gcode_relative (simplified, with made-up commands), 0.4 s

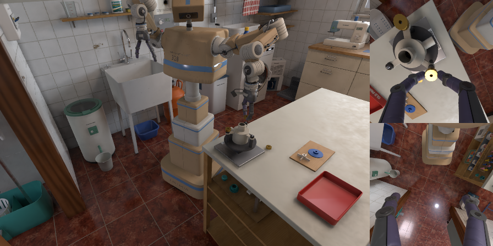R 337 -84 385, 0 0 -100, 0 100 0, 126, tips 0 -74 146, 0 74 147. L 300 535 172, 0 -1 -100, -74 -67 0, 21, tips 0 19 146, 0 -19 147. Base. Camera 1150 822 702, -66 -52 -55, -60 80 -5

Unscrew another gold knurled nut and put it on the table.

T2 G91 G1 X-3.3 Y4.1 Z-0.4 A0.0 B0.0 C-2.7 S5.9
